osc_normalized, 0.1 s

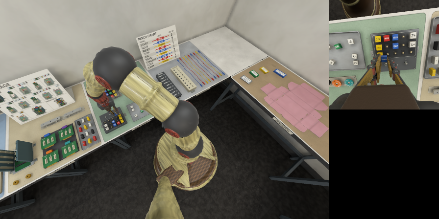R 558 221 85, 0 -1 -100, 18 98 -1, 19. Camera 28 155 885, 35 -28 -89, -62 -79 0

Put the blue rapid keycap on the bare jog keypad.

[0.002, 0.076, -0.022, -0.001, 0.003, 0.028, 0.79]
